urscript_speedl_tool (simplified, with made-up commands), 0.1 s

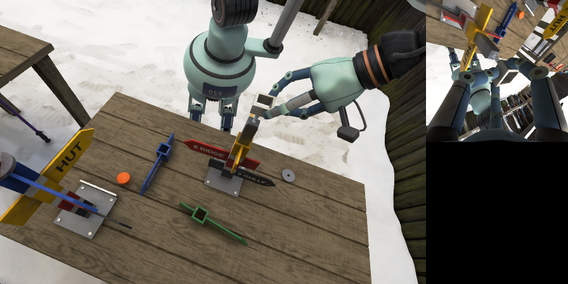R 174 298 269, -52 83 18, -78 -55 29, 27, tips 0 -5 145, 27 11 150, -28 12 150. Base. Camera 727, 11 86 50, 99 -13 0

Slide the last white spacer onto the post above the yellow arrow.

speedl(in_tool([0.004, -0.049, 0.075, -0.13, -0.05, 0.07]), a=5)
rq_move(234)
set_thumb([0.000, 0.000, 0.000])
set_index([0.000, 0.000, 0.000])
set_middle([0.000, 0.000, 0.000])
set_base([0.000, 0.000, 0.00])
